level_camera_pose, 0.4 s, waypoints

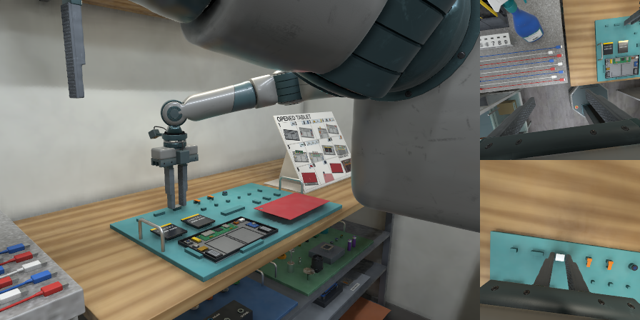R -181 312 917, 0 100 0, 68 0 73, 28. L -270 -4 411, 0 100 0, 66 0 75, 128. Base. Camera 345, 0 20 98, 100 0 0
R455578479500600500568500573028 L433499353500600500566500575128 B500500500

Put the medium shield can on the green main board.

R455578479500600500568500573020 L432499353500600500566500575128
